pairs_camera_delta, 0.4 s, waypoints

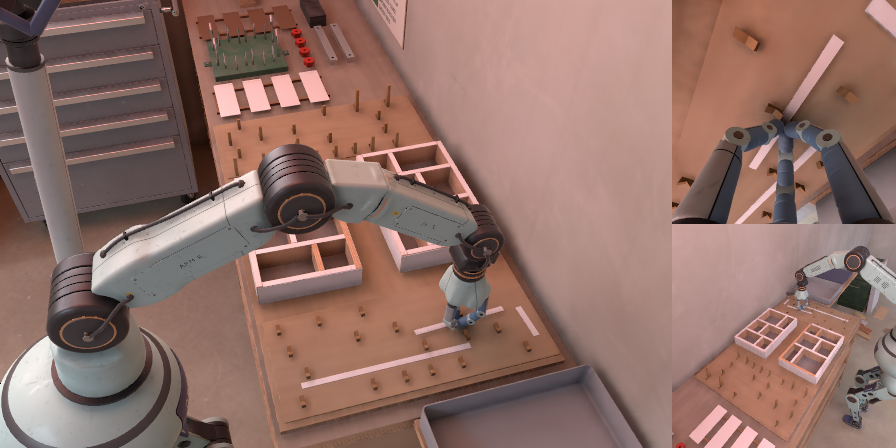R 244 189 1271, 1 70 72, 31 68 -66, 1, tips 0 -9 147, 5 6 146, -6 6 146. Base. Camera 1079, 0 -70 -72

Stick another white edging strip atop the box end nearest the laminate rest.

position x=-1 y=-5 z=-4 rotation rx=-0.1 ry=+0.0 rz=+0.0 grip=-1 thumb thumb_x=+0 thumb_y=+13 thumb_z=-7 index index_x=-11 index_y=-10 index_z=-9 middle middle_x=+12 middle_y=-9 middle_z=-8 | base forward=+0 left=+0 turn_left=+0.0
